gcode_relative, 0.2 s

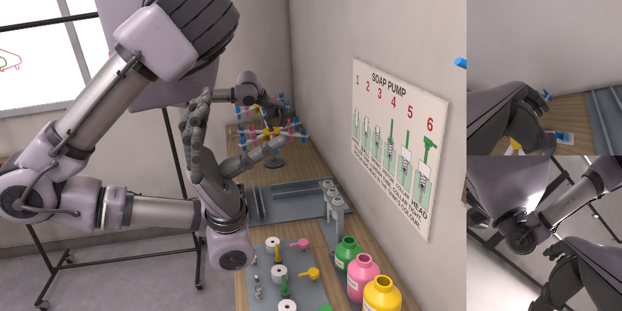R 70 -301 593, 60 -29 75, -75 12 65, 96, tips 15 -12 123, 26 105 124, 5 106 125, -16 106 122, -40 102 103. L 389 472 247, 0 0 -100, -95 -33 0, 39, tips 15 -20 125, 23 -74 125, 5 -74 125, -11 -40 66, -27 -38 59. Base. Camera -25 -702 747, 17 88 -44, 96 -25 -14

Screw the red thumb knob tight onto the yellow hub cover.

T2 G91 G1 X5.5 Y-37.2 Z-22.4 A0.1 B0.1 C-8.1 S39.5
